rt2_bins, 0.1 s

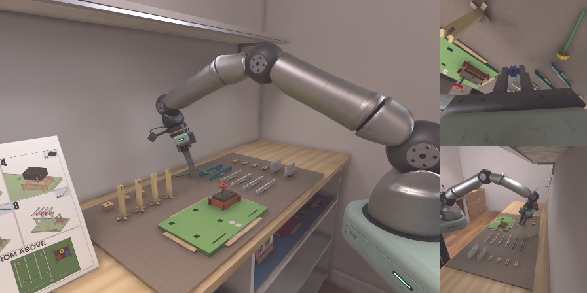R 483 -413 887, -33 14 -93, 4 -99 -16, 21. Base. Camera 521 447 1202, -15 -95 -27, -99 15 0

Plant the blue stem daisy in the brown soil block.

0 121 137 133 137 111 136 208 128 128 128
